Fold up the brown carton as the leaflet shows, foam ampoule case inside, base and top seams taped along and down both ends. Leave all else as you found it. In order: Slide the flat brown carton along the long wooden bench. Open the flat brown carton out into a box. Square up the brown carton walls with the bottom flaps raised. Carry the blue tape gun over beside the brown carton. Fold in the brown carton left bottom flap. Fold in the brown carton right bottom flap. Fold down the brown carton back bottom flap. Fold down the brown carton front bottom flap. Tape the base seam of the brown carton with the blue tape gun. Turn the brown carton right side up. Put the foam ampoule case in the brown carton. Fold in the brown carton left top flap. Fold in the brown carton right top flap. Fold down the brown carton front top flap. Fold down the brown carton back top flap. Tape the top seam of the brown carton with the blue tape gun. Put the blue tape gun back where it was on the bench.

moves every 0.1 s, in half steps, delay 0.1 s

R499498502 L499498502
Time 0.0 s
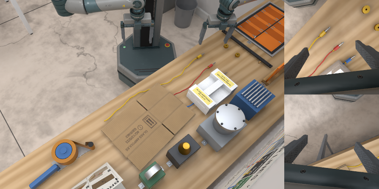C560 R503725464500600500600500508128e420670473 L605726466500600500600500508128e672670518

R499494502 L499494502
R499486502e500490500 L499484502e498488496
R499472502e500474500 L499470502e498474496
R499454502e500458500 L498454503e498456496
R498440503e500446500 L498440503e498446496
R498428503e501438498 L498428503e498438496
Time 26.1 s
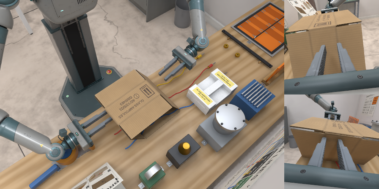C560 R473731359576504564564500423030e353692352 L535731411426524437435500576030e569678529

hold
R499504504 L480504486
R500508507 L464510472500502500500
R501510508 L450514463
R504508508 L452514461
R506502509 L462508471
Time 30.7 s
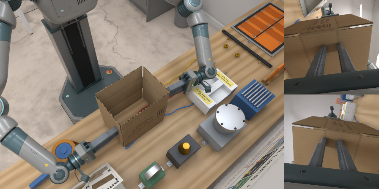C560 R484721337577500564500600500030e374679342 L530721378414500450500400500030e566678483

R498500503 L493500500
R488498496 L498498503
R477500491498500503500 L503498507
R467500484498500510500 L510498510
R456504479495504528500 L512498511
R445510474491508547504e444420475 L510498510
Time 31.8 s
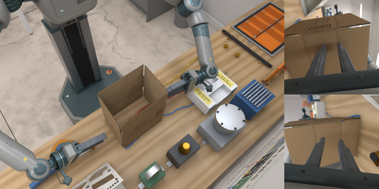C560 R468725330571543555451587494037e359655336 L532721379413500450500400500030e566678483

R405522455471542597500
R401520453470546591505
R399518453470550584500
R397516452471554575500e563380508
R393518451473560569504e544426507
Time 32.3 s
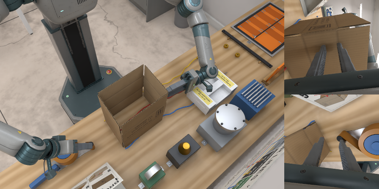C560 R450731321539588528408539504042e360623335 L532721379413500450500400500030e566678483

R382524446476572562500e515472503
R371534443479582554504e490506500
R361544441486592541500e451542500
R363548445490594527500e428568501
R397538462494570515500e440560502
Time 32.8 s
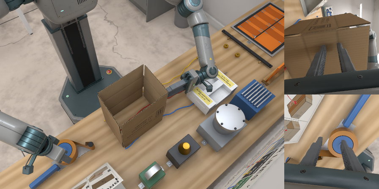C560 R426736310507600503412504548050e360615336 L532721379413500450500400500030e566678483

R442520479e467538501
R477506494
hold
hold
hold
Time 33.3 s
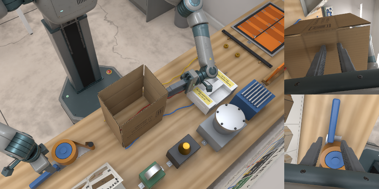C560 R413741305501600500431501572050e351622337 L532721379413500450500400500030e566678483

hold
hold
L499496504
L499496504
hold
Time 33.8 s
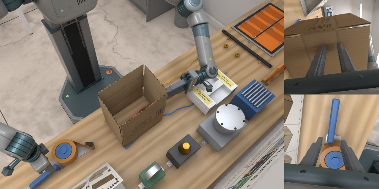C560 R413741305500600500431501572050e351623337 L532721379413500450500400500030e566678483

hold
R502528501e509534494
R502558501e511564491
R499580502e506588492
R500582500500500500500e503590495 Le496504492
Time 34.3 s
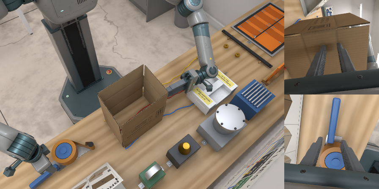C560 R414745305500600500431500572050e352626336 L532721380413500450500400500030e566678483

R499572502e504584498
R499558502e499570502
R499538502
hold
hold
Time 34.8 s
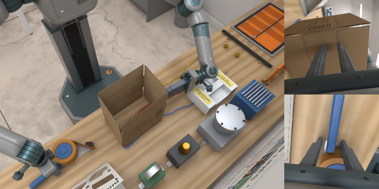C560 R413759305500600500431500572050e351641336 L532721380413500450500400500030e566678484

R499500502500500500460
R499498502500500500460
R500498503500500500468
hold
hold
hold
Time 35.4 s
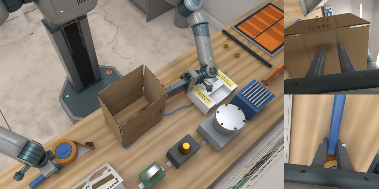C560 R413760305500600500431500572022e351642336 L532721380413500450500400500030e566678484

R499478512500498500500
R500462524500494500500
R503450551500484500500e467488509
R505452579501476498500e460494511
R505464611501466498500
R505476631503460500500 L498498503
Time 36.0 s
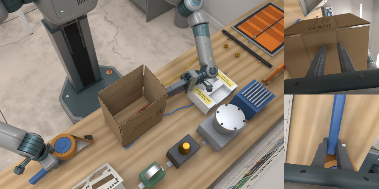C560 R414754311499600499426500567022e347640337 L532721379413500450500400500030e566678484

R508486645503456500500
R511492652503452500500
R515494655503450500500e518504495
R521496654503448500500e534504490
R535494652504444501500e559508483
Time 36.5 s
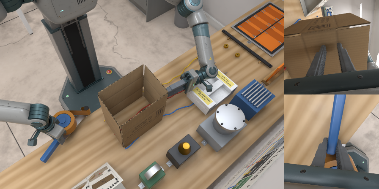C560 R416752338500600498409501541022e343640338 L532721379413500450500400500030e566678483

R548496647504442501500e584514478
R562496641504438501500e609518477
R571496638504436501500e634522480
R578496636504434501500e651520484
R581496635503432500500e662522492
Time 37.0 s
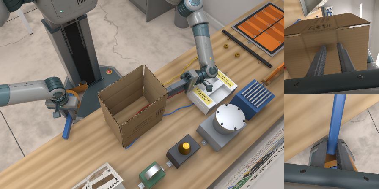C560 R426752367500600499400500501022e360643334 L532721379413500450500400500030e566678483

R586496632503432500500e673520502
R590496629502432501500e682520513
R593496624502432501500e689514528
R597496622502430501500e688506539
R600496619502430501500e684502554
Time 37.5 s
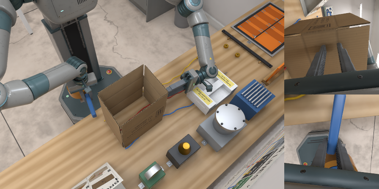C560 R444752392500600499411500455022e395648335 L532721380413500450500400500030e566678483

R604496617502428501500e673502563
R606496614502428501500e666492573
R609496609502428501500e657490583
R613496604502426501500e646484591
R615496601502426501500e631486592
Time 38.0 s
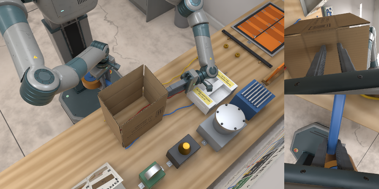C560 R465752415500600499443499418022e431648348 L532721380413500450500400500030e566678484

R620496594503424500500e618484596
R624494588502424501500e607488598
R630494577502424501500e596486597
R632494566502424501500e584490593
R637494545501428498500
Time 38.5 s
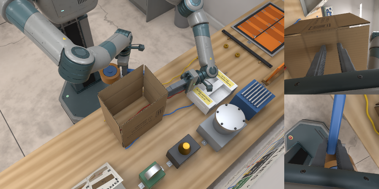C560 R490752433499600499493499400022e456645367 L532721380413500450500400500030e566678484

R641494526501430498500
R644494504500436500500
R645496489500438500500e535534561
R641498480498444499500e531554564
R631504475498448499500
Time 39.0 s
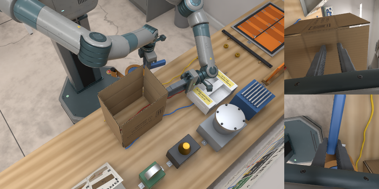C560 R519752439499600500541500409022e467646383 L532721380413500450500400500030e566678484

R608516476498458499500
R583526480498466499500
R552536485498478499500
R528538488
R510528492
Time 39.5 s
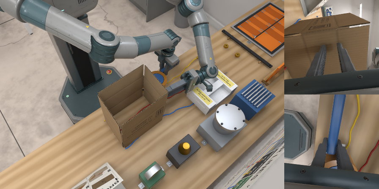C560 R541756435500600501565501424022e472656395 L532721380413500450500400500030e566678483

hold
hold
hold
hold
R496502499500500500528
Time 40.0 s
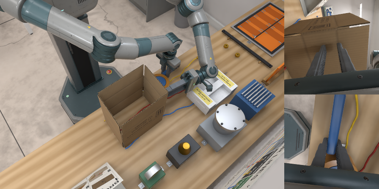C560 R543760434500600500567500426022e473659397 L532721380413500450500400500030e566678483

hold
hold
R497498500
R497478500
R497442500
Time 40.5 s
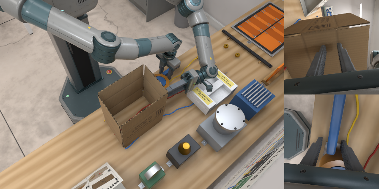C560 R543760434500600500567500426050e473660397 L532721380413500450500400500030e566678483

R495406497498502499500 L496496502498500499500
R489384492500504500500 L495494504496502495500
R482370485500510500500 L494492505494504488497
R471360475500516500500 L493488507489508480500
R465350466499520502500 L491486509487510476500
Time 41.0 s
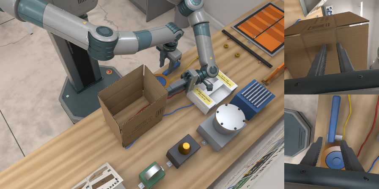C560 R541741432501600500564500423050e472648391 L532720380413502451496400502027e566677484

R459342461500524503500 L490484510484512471500
R457340457500526503500 L491484513482512470497
R453338455502528501500 L491484513480512469500
R452338454500528500500 L491484513481512467500
R450338453500530500500 L491482513481514467500
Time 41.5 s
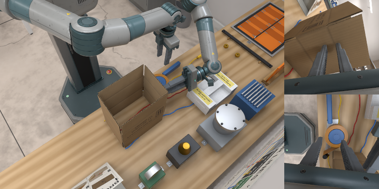C560 R534710424501600500550500414050e465627379 L531718382411514457478404515024e569671485

R447346450500532503500 L491482513481514467496
R442360444500536503500 L494482513481514467500
R431386432500544503500 L492482514481514465497
R416418414500552500500 L491480513478516462500e515450506
R401448398500562500500 L491478513476518458497
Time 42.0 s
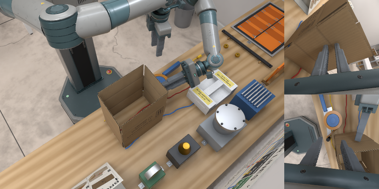C560 R523682413500600500527500404050e453608369 L530715385412529463459414530017e572664487

R390470386502568501500 L491478513475518456500
R383486378502574501500 L492476514475518456500
R381496377500576503500 L494476515475518456500
R382504380499576502500e367492431 L496476517473520454495
R383512381499574502500e369496439 L494474515471522450500
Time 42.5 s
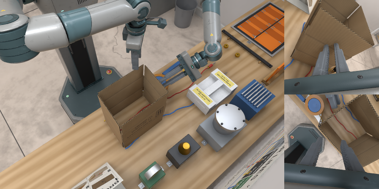C560 R501678389501600500479500402050e428602352 L529711387420549466441437550008e576652491

R386524383499572502500e372506446 L494470515468522445500
R390538388502568501500e378522451 L494466515464524440500
R395550392500566500500e383530457 L496464517463526435491
R397558396500564500500e389536463 L497460515461528434500
R415552416499554502500 L495466514467524443500
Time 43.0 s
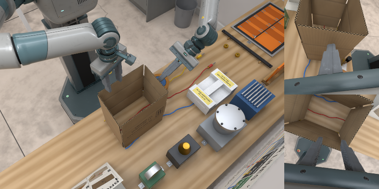C560 R480684366500600500435500424050e402603341 L528705390438569464433477571000e578639497

R445534446 L496476509478516462500
hold
hold
hold
hold
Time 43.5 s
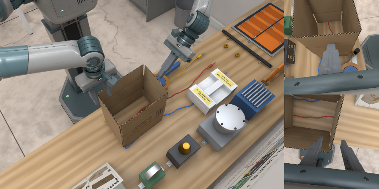C560 R471690357500600500422500437050e390607337 L528702392450577459437500578000e578631500

hold
hold
hold
R496496502
hold
hold
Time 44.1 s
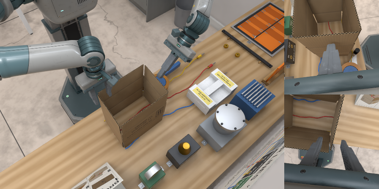C560 R471690357500600500422500437050e390607337 L528702392450577460437500578000e578631500

R497498500 L497498500
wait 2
R502526504 L495498497
R508550510 L492498494
R514564515 L485500490
R517560517 L480500486
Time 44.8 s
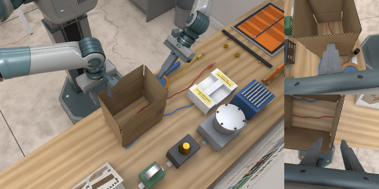C560 R471693358500600500422499437050e391609337 L528702391450577460437500578000e578631500

R522542521 L473500483
R525528523 L468498480
R527514524 L463500476
R529510525 L460504474
R530510524 L459510471
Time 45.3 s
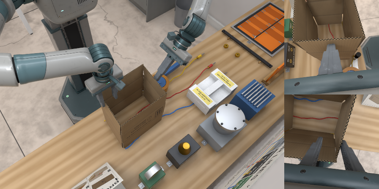C560 R476701361499600500422499437050e398613337 L523702387450577460437500578000e578630495

R530514524 L461514472e491500457
R530520526 L462520474
R528524527 L464524475
R526530526e534514507 L467530477
R523534523e534520507 L471534479
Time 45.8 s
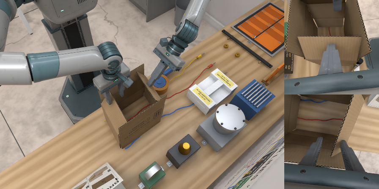C560 R482705366499600499422498437050e405615338 L516705382450577460438500578000e576630487

R519540521 L475536483
R516544519 L479540485
R512550514 L482544487
R512550511502500497535 L482548490
R520540517 L486540495
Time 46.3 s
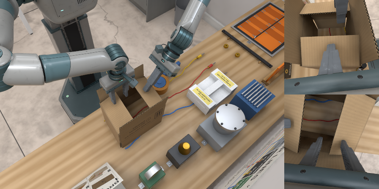C560 R486712369499600499422498438050e411619340 L513711379450576459437501578000e575633482

R525524523501500498540
R535508530501500498534
R536502533 L500498503
R526502526 L514460498499500502500
R516502516 L528418488498500503500
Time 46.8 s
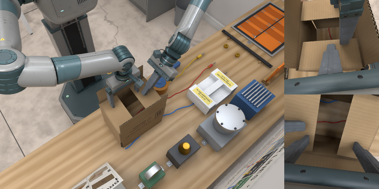C560 R491716373499600499422499438120e418622342 L511715378450576459437500578000e574636480

L540388472497500505500e501466506
L542376458497500505500
L543378442497500505500
L541388436
L530418450498500503500
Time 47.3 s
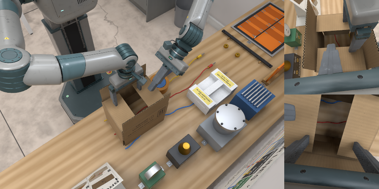C560 R493716375499600499422499438120e420622343 L518696372448574458437500578000e574630481

hold
hold
hold
hold
hold
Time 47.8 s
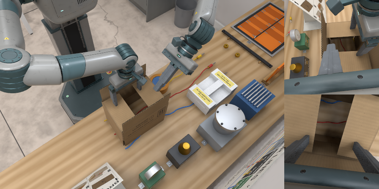C560 R493716375499600499422499438120e420622343 L522686366447573457437500578000e573627478

hold
hold
hold
L500500500
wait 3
L514504476500504500500
L529512452500508500500
L536526442500508500500
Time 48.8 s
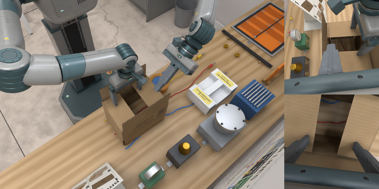C560 R493716375499600499422499438120e420622343 L523686365447573457438500578000e573628477

L529540449500508500500
L514546473
L500546497
L486538520e505514506
L475540536
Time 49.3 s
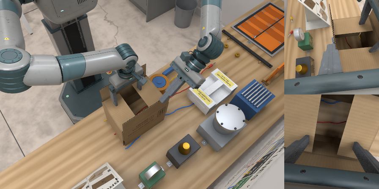C560 R494716375499600500422499438120e420622343 L528692356444572460442500581000e569634468

L467530540
L465522546
L464528548
L465536546
L468544541
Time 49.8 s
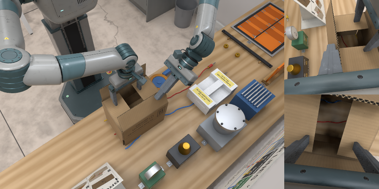C560 R493716376499600500422499438119e420622342 L523698363445573459441501581000e572635474

L472550536
L476554530
L482556526
L486554520
R499496502500500497489 L490550515
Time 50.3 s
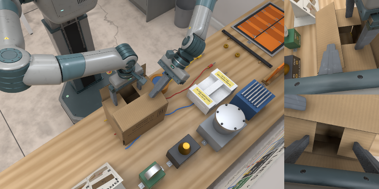C560 R493716375499600500422499438119e420622342 L519707370444573459441500581000e573639478

R502458504500502497500 L493536510
R505418511498502496487
R508390516494498491500e489430509
R507390522488490482494e481426509
R506412526479476471500
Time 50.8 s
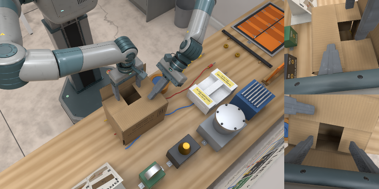C560 R495707377502600499422500438098e419616343 L518713371444572459441500581000e573642479

R505434531473462459495
R505452535466452451500
R504462539462446446495
R504468542462444444500
R505478545465444446497
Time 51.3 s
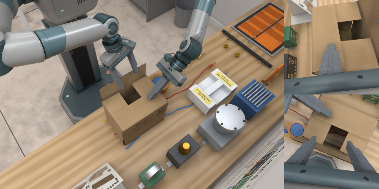C560 R496693382531594483440505420082e412606343 L518713371444572459441500581000e573642479

R504498539469452454500
R504518532475462463500e482566477
R507538517484474474500e492570484
R512550501 Le497496490
R518546481
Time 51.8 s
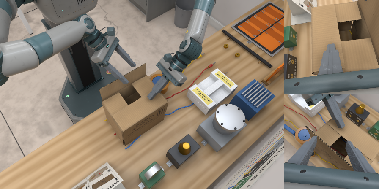C560 R497694389562576480469500405079e407615339 L518713371444572459441500581000e573642479

R525536468
R529526459
R531520453498500499500e486514492
R533522450498500499500e491512496
R533530450e495518497
